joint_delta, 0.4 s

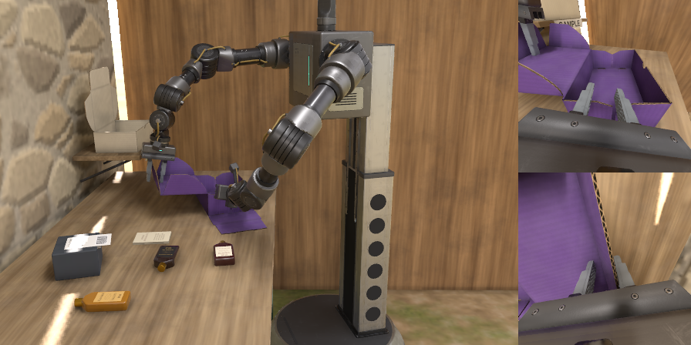R joints 91 -5 -127 57 -53 10 -116, 652 -46 109, 20 1 -98, 98 8 20, 33. L joints 58 40 -121 97 22 19 -143, 426 65 75, 14 -96 -23, -97 -8 -24, 38. Torso joints 819. Base. Camera 655 1681 617, -20 -94 -28, -98 22 -2

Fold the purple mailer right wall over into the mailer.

R592541553632443499553512 L495497499487496502507501 B500500500
